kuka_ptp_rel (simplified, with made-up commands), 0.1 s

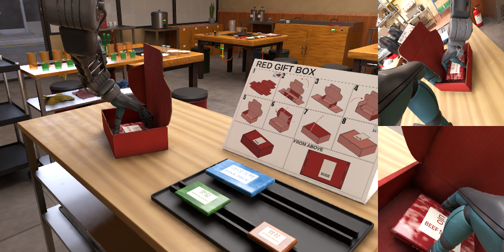R joints -28 31 -59 98 126 60 -78, 119 -132 855, 0 -1 -100, 98 -17 0, 96, tips 16 -10 124, 21 105 124, 4 102 126, -13 102 122. L joints 26 64 -118 141 -28 -48 51, 69 106 1045, 1 2 -100, -42 91 1, 96, tips 15 13 123, 24 -104 125, 6 -107 125, -10 -40 66. Torso joints 650. Base. Camera -248 -1084 1262, 49 79 -37, 85 -53 -1

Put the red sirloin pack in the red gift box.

R: PTP_REL {A1 0.36, A2 -0.57, A3 -0.02, A4 -1.35, A5 -0.32, A6 -0.54, A7 0.58}
R: GRIP(83.0)
L: PTP_REL {A1 0.02, A2 0.06, A3 -0.01, A4 0.02, A5 0.00, A6 0.03, A7 -0.01}
